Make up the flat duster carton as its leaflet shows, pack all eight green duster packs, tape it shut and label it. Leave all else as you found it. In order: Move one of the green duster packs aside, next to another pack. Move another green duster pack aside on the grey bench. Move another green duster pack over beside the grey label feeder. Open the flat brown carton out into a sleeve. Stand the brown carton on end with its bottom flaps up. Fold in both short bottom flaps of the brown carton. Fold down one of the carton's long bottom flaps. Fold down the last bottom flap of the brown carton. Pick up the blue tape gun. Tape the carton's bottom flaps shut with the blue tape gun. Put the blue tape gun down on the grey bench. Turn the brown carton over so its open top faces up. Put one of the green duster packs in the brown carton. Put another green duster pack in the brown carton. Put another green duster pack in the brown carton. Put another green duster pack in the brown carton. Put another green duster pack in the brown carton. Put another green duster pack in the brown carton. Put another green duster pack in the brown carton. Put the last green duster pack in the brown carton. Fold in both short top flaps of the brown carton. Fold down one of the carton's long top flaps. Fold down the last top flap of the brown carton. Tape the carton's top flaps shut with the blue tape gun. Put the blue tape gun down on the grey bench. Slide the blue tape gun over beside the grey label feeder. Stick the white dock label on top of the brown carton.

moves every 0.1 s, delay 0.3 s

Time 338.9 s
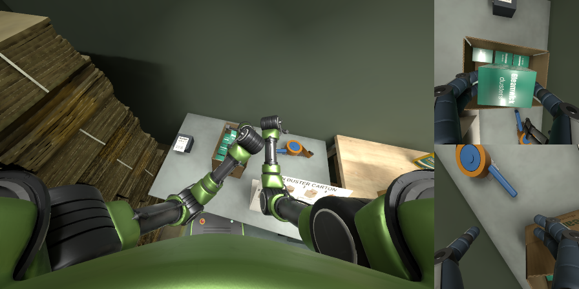C561 R584690376517598512437520425088t500447646i512552647m488552647e557652271 L524658349479593531531477592076t500546645i512453647m488453647e471650266 E500560

hold
hold
hold
hold
R498499499
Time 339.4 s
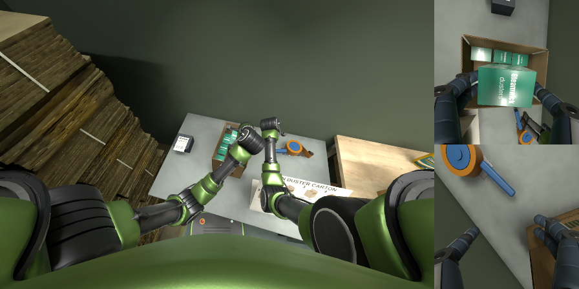C561 R584695377514598510434517427088t500447646i512552647m488552647e557652272 L525659349480593531532476592076t500546645i512453647m488453647e471650266 E500560

R497498499 L499499498
hold
hold
hold
L497519499496500500500
L496539499491500500500
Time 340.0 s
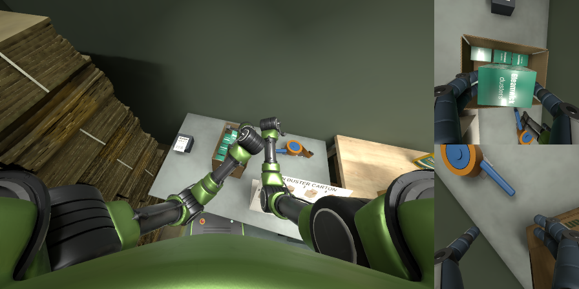C561 R584695377514598510434517427088t500447646i512552647m488552647e557652272 L525659349480593531532476592076t500546645i512453647m488453647e471650266 E500560

L494557499487500500500
L494563499485500499500
L494565499485500499500
L494565498486499499500
L495561497489499499500
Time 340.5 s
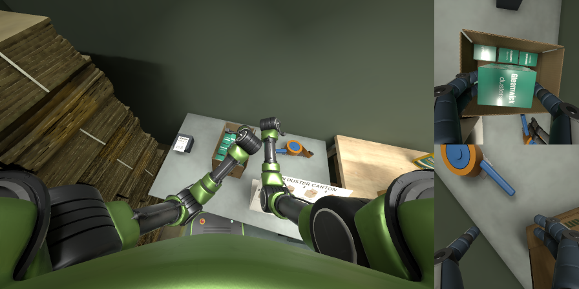C561 R584695377514598510434517427088t500447646i512552647m488552647e557652272 L524671349479595523532485594076t500546645i512453647m488453647e470651266 E500560

L496557496
L497553495
L497552495499500500500
L497551495
L498549495
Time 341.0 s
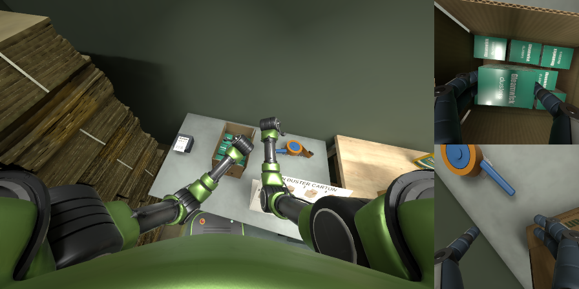C561 R584695377514598510434517427088t500447646i512552647m488552647e557652272 L522695348480598507531500595076t500546645i512453647m488453647e467651266 E500560

L498542496
L499532497t500493500i500507500m500507500
L499519498t500497500i500502500m500502500
Lt500501500i500499500m500499500
Lt500502500i500498500m500498500
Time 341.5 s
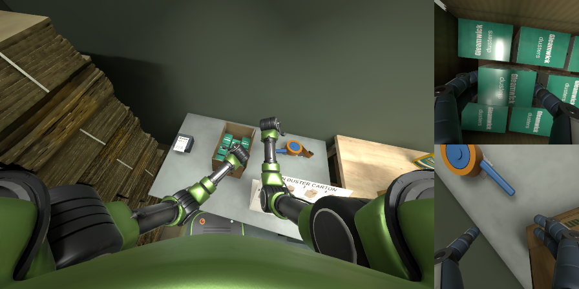C561 R584695377514598510434517427088t500447646i512552647m488552647e557652272 L522715347479598506531500595076t500546645i512453647m488453647e466651265 E500560

L499500499t500503500i500497500m500497500
Lt500503500i500496500m500496500
Lt500503500i500497500
Lt500503500i500499500m500499500
hold
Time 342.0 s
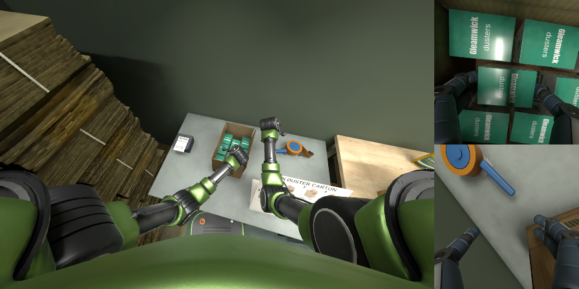C561 R584695377514598510434517427088t500447646i512552647m488552647e557652272 L522718347480598507531500595082t500549645i512450647m488450647e467651266 E500560

hold
L499497499
L499487499
L499475499
L500460501
L500449502
L501439503
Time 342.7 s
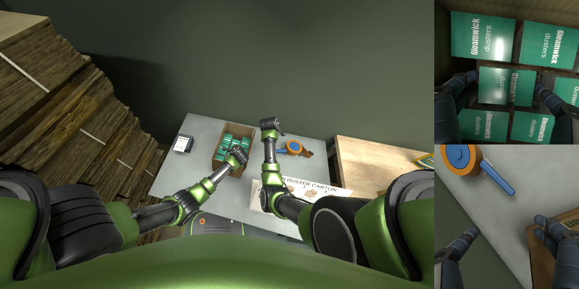C561 R584695377514598510434517427088t500447646i512552647m488552647e557652272 L522716346480598507531500595087t500553645i512448647m488448647e466651265 E500560

L501432504501500500500
L502427503505500500500
L500426502510500500500t500504500i500496500m500496500
L486434499513501499500t500511500i500489500m500489500
R499499499 L469445497514501497500
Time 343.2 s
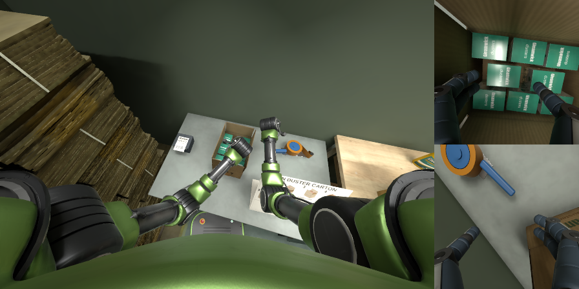C561 R584695377514598510434517427088t500447646i512552647m488552647e557652272 L522698348480598507531499595087t500553645i512448647m488448647e467651266 E500560

L451456497513499495500
L440464498511496493500
L433471499508492492500
L430477499506490491500
L428484499503487490500
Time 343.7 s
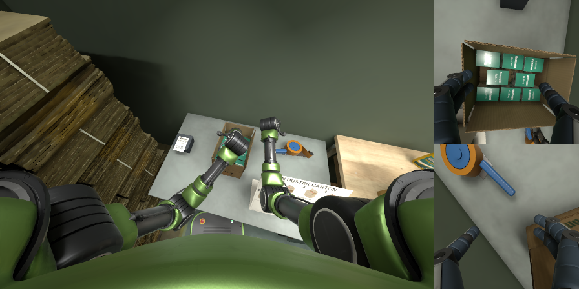C561 R584695377514598510434517427088t500447646i512552647m488552647e557652272 L515673348483596522531484594107t500563645i512438647m488438647e462653262 E500560

L429490498501485490500
L436494497500484490500
L447498497499486491500
L465499497499490494500
L481500498
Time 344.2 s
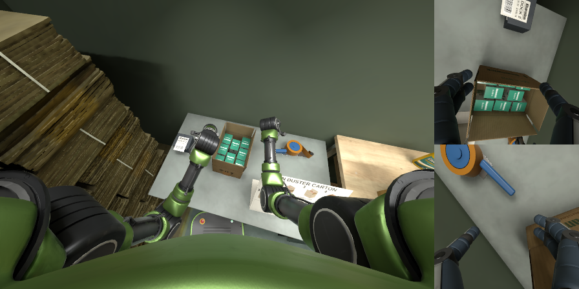C561 R584695377514598510434517427088t500447646i512552647m488552647e557652273 L487665349493596527513474596108t500563645i512438647m488438647e450656252 E500560

hold
hold
hold
B500499500
B496491499
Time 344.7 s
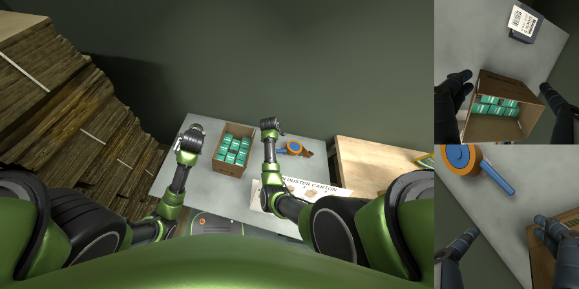C561 R584695377514598510434517427088t500447646i512552647m488552647e558652273 L476664348497597526501474597108t500563645i512438647m488438647e447657248 E500560

B490477498
B484465497
B482461496
R507500496500500501500 B485466496
B491478498
